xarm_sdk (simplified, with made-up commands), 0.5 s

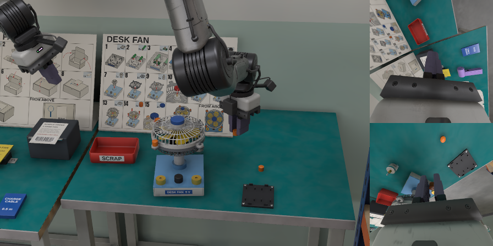R 304 -201 140, -1 0 -100, 14 -99 0, 14. L -90 32 313, 36 -12 -92, -92 -21 -33, 0. Base. Camera -536 -1153 873, 50 71 -49, 81 -59 -3
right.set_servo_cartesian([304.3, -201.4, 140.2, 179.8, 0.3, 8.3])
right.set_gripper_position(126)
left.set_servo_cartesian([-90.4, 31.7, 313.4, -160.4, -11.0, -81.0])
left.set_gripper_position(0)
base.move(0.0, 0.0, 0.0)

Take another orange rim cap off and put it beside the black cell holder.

right.set_servo_cartesian([336.1, -265.5, 43.4, 179.7, 0.1, 8.4])
right.set_gripper_position(0)
left.set_servo_cartesian([-90.1, 31.7, 313.2, -160.4, -10.9, -81.0])
base.move(-0.2, 0.1, 0.0)
